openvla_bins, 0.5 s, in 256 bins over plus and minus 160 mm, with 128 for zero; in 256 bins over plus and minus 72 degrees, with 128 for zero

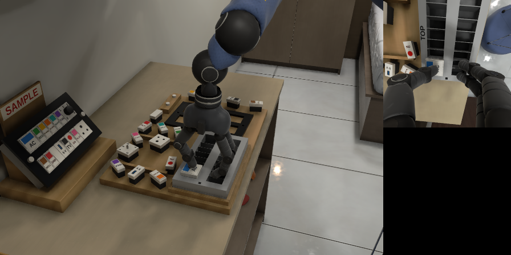R 32 93 981, -3 84 55, 95 20 -25, 44, tips 0 -32 174, 15 35 178, -15 34 178. Base. Camera 697, -1 -84 -54

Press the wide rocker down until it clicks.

128 120 122 128 128 128 88 128 125 129 128 128 128 128 128 128 128 128 128
